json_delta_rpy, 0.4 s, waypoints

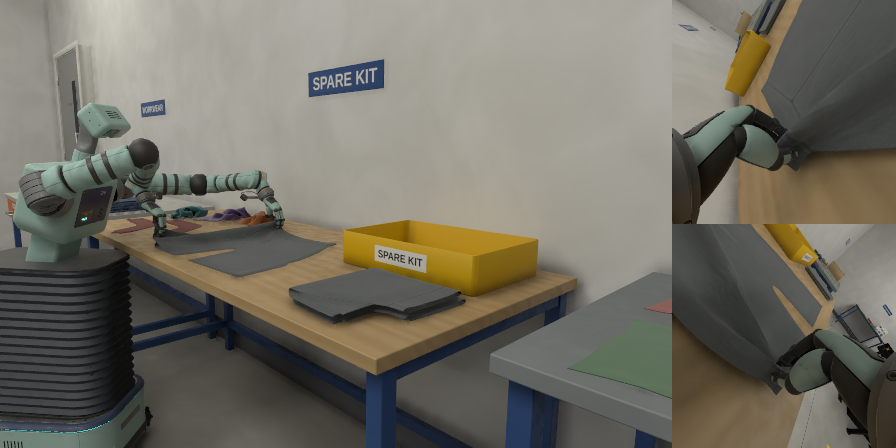R 362 39 44, 2 -1 -100, 80 -60 2, 0, tips 13 33 103, 17 45 105, 3 46 104. L 737 254 40, 14 11 -98, -73 68 -2, 2, tips 14 -32 103, 18 -47 104, 4 -46 106. Base. Camera 1089 -1603 349, -7 98 -16, 100 7 0

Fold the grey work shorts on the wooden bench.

{"right": {"position": {"x": 1.3, "y": -1.2, "z": 12.9}, "rotation": {"roll": 0.0, "pitch": 0.0, "yaw": -0.1}, "thumb": {"thumb_x": 3.3, "thumb_y": 23.0, "thumb_z": -11.0}, "index": {"index_x": -0.4, "index_y": -17.0, "index_z": -8.0}, "middle": {"middle_x": 0.3, "middle_y": -6.2, "middle_z": -3.1}}, "left": {"position": {"x": 1.2, "y": -1.0, "z": 10.5}, "grip": 0.00, "thumb": {"thumb_x": 1.2, "thumb_y": -23.0, "thumb_z": -11.1}, "index": {"index_x": -2.0, "index_y": 13.8, "index_z": -5.9}, "middle": {"middle_x": 0.7, "middle_y": 9.8, "middle_z": -5.4}}}
